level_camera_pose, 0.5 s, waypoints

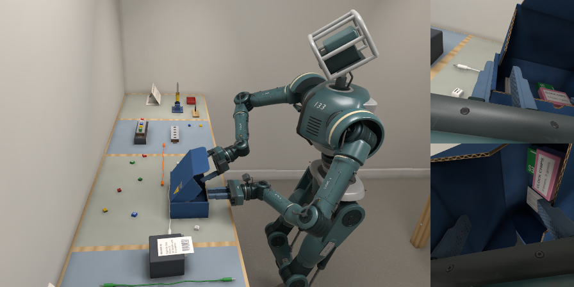R -20 776 1233, -85 38 -38, 34 93 16, 95. L 29 793 1099, -99 4 -12, -12 -2 99, 24. Base. Camera 906, 3 46 89, 100 -6 0
R495694558415538462534593516095 L507698525401504488488498599024 B500500500

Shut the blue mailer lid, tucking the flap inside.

L490699523401503488488499599024
